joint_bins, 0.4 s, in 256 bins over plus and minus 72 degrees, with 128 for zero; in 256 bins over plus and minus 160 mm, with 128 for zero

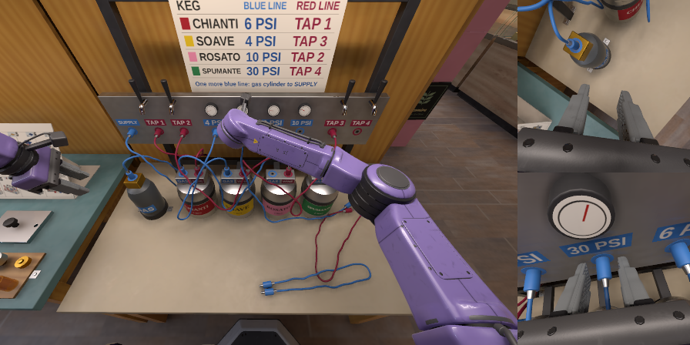R joints 86 3 98 69 11 89 43, 687 59 321, 77 0 -63, 0 -100 0, 38. L joints 95 97 99 107 67 102 -90, 454 477 329, 31 -15 -94, -90 -37 -24, 38. Torso joints 764. Base. Head 1 48. Camera 129 1 738, 67 1 -74, 1 -100 0

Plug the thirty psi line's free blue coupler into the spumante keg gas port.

132 134 127 139 128 136 128 104 128 128 128 128 128 128 128 104 128 128 128 128 128 128
